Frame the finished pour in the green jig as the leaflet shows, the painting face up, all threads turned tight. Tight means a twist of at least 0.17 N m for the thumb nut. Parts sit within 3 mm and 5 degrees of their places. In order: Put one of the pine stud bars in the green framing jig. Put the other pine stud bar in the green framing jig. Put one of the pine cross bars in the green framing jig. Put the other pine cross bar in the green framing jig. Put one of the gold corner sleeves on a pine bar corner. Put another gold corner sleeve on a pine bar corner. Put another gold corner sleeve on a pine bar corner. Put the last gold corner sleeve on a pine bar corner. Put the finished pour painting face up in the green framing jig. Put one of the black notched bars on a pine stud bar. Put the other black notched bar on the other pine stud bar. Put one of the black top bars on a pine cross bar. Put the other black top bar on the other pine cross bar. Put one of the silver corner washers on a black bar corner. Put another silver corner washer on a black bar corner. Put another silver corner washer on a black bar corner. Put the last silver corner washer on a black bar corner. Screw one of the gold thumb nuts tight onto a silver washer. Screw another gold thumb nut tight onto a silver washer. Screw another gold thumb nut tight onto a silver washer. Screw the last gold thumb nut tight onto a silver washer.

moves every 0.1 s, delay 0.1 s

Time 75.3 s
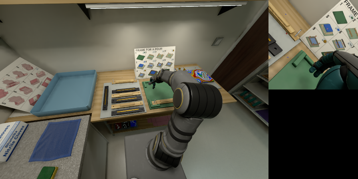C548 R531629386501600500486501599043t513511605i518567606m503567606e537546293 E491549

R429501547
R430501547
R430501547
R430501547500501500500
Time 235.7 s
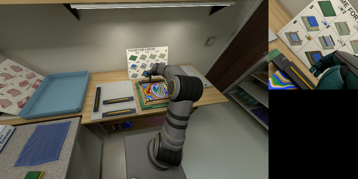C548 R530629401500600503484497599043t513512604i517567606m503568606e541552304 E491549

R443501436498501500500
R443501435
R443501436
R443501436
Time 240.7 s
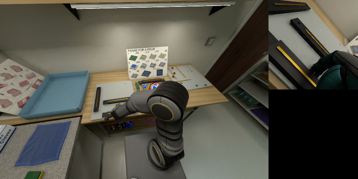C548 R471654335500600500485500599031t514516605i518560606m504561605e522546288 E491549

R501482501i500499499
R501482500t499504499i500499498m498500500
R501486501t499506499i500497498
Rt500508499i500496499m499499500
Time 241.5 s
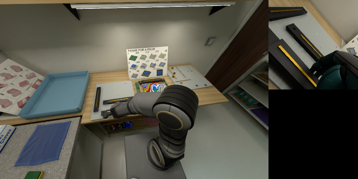C548 R471648336500600500485500599032t512517605i518561605m502562606e524544282 E491549

R501486500
R502470500
R507450503
R516438505
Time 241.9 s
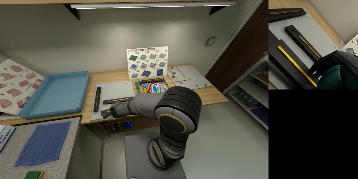C548 R471644336500600500485500599032t512517605i518561605m502562606e525543279 E491549

R533443511
R551456516t500501500i500498500m502498499
R566476521i500497500m503497499
R574490524t500503499i499496500m503496498
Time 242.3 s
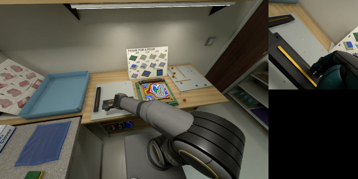C548 R482626339500600500485500599033t512516605i518561605m503562606e534543259 E491549

R578499525t500505498i499495499m502496498
R579502525t501508498i499494499m500496498
R579503525t501510498m498497499
R580504525
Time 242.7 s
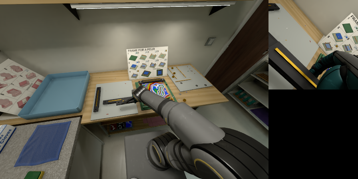C548 R506625347499600500485500599032t512515604i517560605m505560604e541544256 E491549

R580504525500500499500
R580504525
R580505525e523502520
R579504525
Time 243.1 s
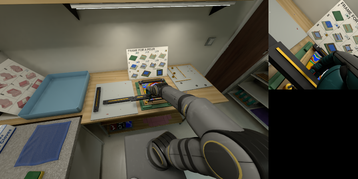C548 R531626354499600500485500599032t512516604i517560606m503560604e547545260 E491549

R570504522
R557503518
R537502512
hold
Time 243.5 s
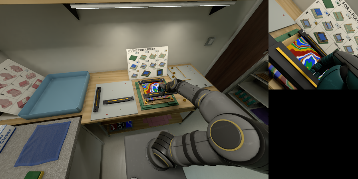C548 R552627361499600500485500599032t512516604i517560606m503560604e553546266 E491549

hold
hold
hold
hold
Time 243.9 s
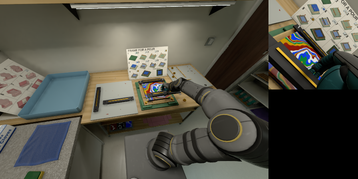C548 R556627362500600500485500599032t512516604i517560606m503560604e554546267 E491549

hold
hold
R499500500
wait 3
R496508499
R493516497501500501500
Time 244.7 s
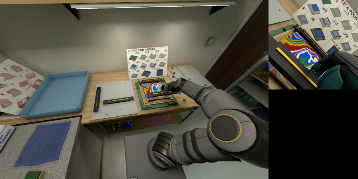C548 R555627362500600500485500599032t512516604i517560606m503560604e554546267 E491549

R491523495501500502500
R491525495502500502500
R492522496501500502500
R493518497
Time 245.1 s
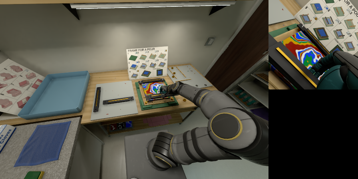C548 R553634360498600501485498599032t512516604i517560606m503560604e556546268 E491549

R495512498
R498509499
R500507500
R500507501
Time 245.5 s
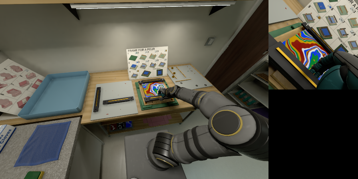C548 R551638359498600502485498599032t512516604i517560606m503560604e556546269 E491549

R500512500
R500516500
R500517500
R500514500
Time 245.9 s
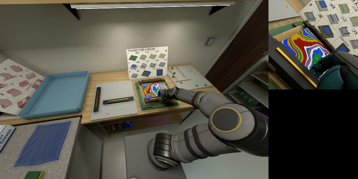C548 R551642359497600502485498599032t512516604i517560606m503560604e558547271 E491549

hold
hold
R500501501
hold
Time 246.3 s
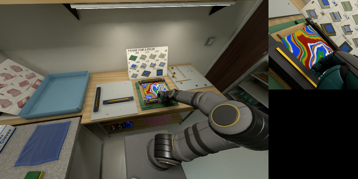C548 R551645359497600502485498599032t512516604i517560606m503560604e560548274 E491549

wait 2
Rt500501500i501500500m500500501
R500501500t500499500i500499500m500499500
Ri500501500m500501500
Rt500499500i499501500m500502499
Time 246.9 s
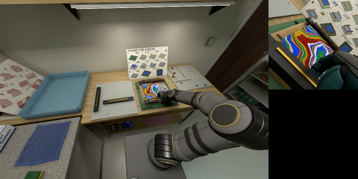C548 R551645359498600502485498599034t512514604i517561606m503561605e560548274 E491549

Rt500498500i500503500m500503500
R500497501t500497500i500503500m500503500
R500483501t500497500i500504500m500503500
R497467502t500499500i500505500
R481455502t501500500m500502500
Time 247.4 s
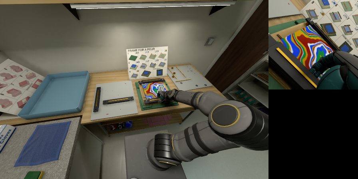C548 R551643359497600502485498599040t512511604i517565606m503565605e558547271 E491549

R462453502
R439466502i501500500m500502501
R424481503499499499500
R414494504
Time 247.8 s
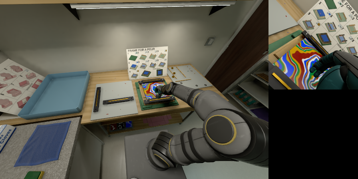C548 R542630360498600502485498599042t513512604i517568606m503566605e549544266 E491549

R409500504
R407502504
R407502503499499500500
R407502503
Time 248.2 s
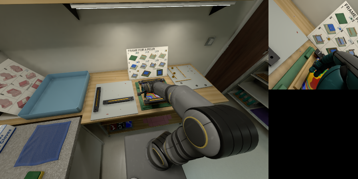C548 R511629362500600501485499599043t513512604i518567606m503567605e535542272 E491549

R408503503
R411511504
R417522504
R437534503500500501500e461514534
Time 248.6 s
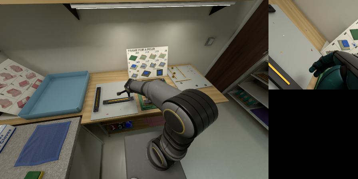C548 R485630363501600500484500599043t513512604i518567606m503567605e528543280 E491549

R460540501
R482533500
hold
hold
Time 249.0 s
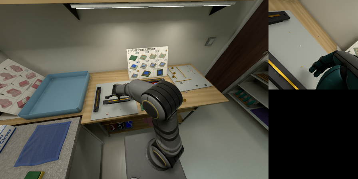C548 R469641363500600500484500599043t513512604i518567606m503567605e517548290 E491549

hold
hold
R501500501
hold
R500503501
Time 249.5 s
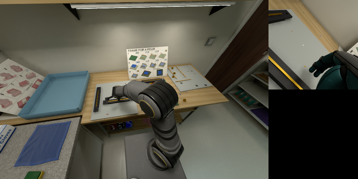C548 R468643364500600500484500599043t513512604i518567606m503567605e515548291 E491549

R496511500
R494519500
R494524500500499500500
R497524500
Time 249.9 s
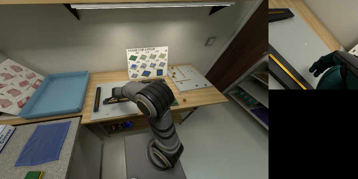C548 R467648364500600500484500599043t513512604i518567606m503567605e512550292 E491549

R499520500
R501514500
hold
R501503500
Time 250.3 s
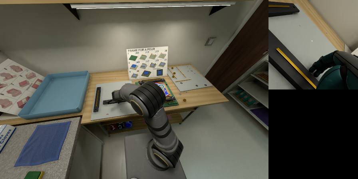C548 R466653363500600500483500599043t513512604i518567606m503567605e509552294 E491549

hold
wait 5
R502500501
hold
hold
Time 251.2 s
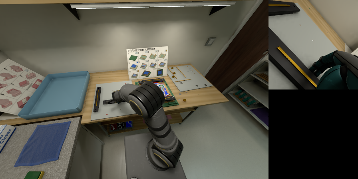C548 R466654363500600500483500599043t513512604i518567606m503567605e508552294 E491549

hold
hold
Rt501506501i500493500m500494500
hold
hold
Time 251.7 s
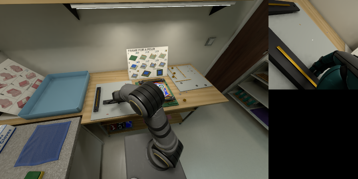C548 R466654363500600500483500599035t513515605i518563606m503563605e508552294 E491549

hold
Rt500504499i500496499m500498500
Rt501506498i499494498m500497499
Rt501507498i499493498m500496499
Rt501509497i499493497
Rt501510498i500493498
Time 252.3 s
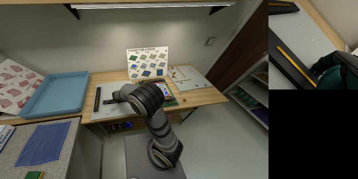C548 R466654363500600500483500599032t514516604i517560605m503561605e508552294 E491549

Rt501512498
hold
hold
R501493500
R501487500
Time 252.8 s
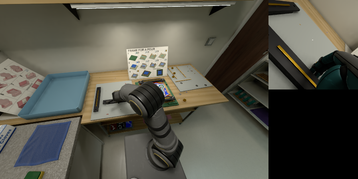C548 R466654363500600500483500599031t514516604i518560605m503561605e508552294 E491549

R501483500
R501482500
R501487500
R500492500
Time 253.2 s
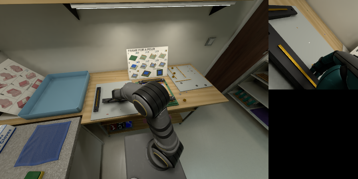C548 R466649363500600500483500599031t514516604i518560605m503561605e511551293 E491549

hold
hold
hold
R501483501
R503465501500502500500
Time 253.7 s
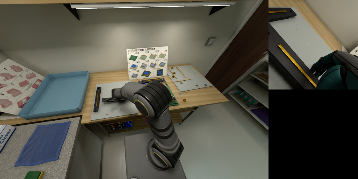C548 R466648363500600500483500599031t514516604i518560605m503561605e512550292 E491549

R511444503500509500500
R523435505500516500500
R544444509500523500500
R564461513499528500500
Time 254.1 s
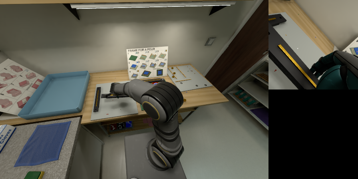C548 R470631364500600500494499600031t514516604i518560605m503561605e521545286 E491549

R578481517499532500500
R585493519499535500500
R588500519500537499500
R589502519500538499500
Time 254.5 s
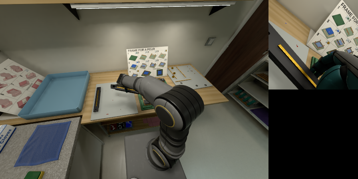C548 R494624369499600500528501596031t514516604i518560605m503561605e526544282 E491549

R589503519500539499500
R588503519500539500500
R588503519500539500500
R588504519500539499500
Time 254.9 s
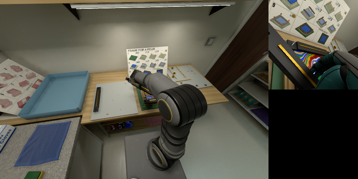C548 R523625375499600499566501575031t514516604i518560605m503561605e527545287 E491549

R588503519500537499500
R588503519500535499500
R588503519500532499500
R587503518501529499500
